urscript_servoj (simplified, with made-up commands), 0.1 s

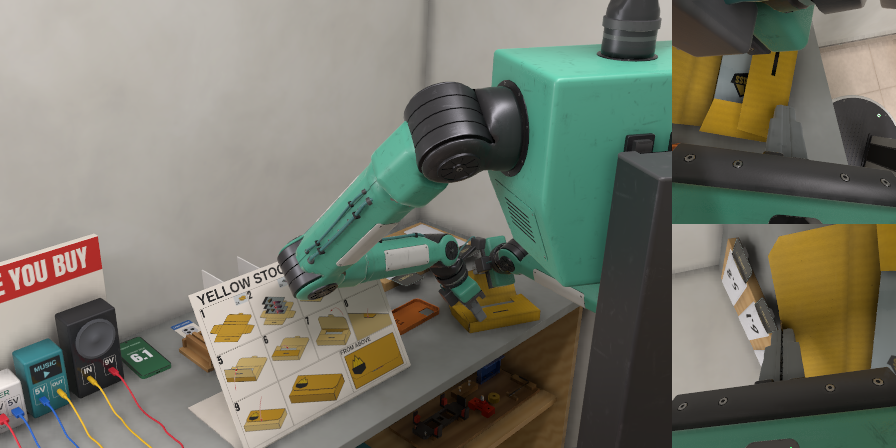R joints 4 -3 -23 87 -23 -40 -64, 631 -54 82, 82 9 -57, -57 -7 -82, 0. L joints 35 26 -73 88 60 -49 -30, 493 -5 42, 4 -54 -84, -99 -14 4, 0. Torso joints 894. Base. Camera -931 629 926, 90 -19 -40, -21 -98 -1
right: servoj([0.0718, -0.0609, -0.3968, 1.5198, -0.4018, -0.6971, -1.1153])
right: rq_move(254)
left: servoj([0.6166, 0.4588, -1.2789, 1.5372, 1.0499, -0.8627, -0.5245])
left: rq_move(255)
set_torso([0.894])
set_base([0.000, 0.000, 0.0000])

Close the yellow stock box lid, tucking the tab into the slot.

right: servoj([0.0198, -0.0649, -0.3836, 1.5335, -0.4963, -0.5665, -1.0627])
right: rq_move(161)
left: servoj([0.6160, 0.4553, -1.2813, 1.5269, 1.0515, -0.8628, -0.5290])
set_base([0.000, 0.000, -0.0004])
